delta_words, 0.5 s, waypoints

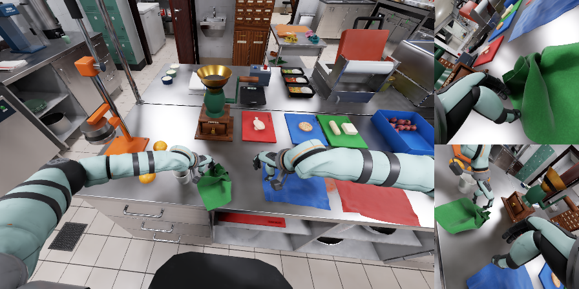R 146 466 301, 0 100 0, -45 0 89, 37, tips 13 14 104, 17 64 106, 3 64 105. L -46 608 403, 3 100 3, -69 4 -72, 32, tips 13 -17 104, 18 -62 105, 4 -61 105. Base. Head 6 46. Camera 1489, 0 74 67, 100 0 0

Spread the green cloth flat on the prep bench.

R right 0 tipaway 0 open 1t500500500i500500500m500500500 L right 1 down 8 open 1t500500500i500500500m500500500 B500500500 E501500
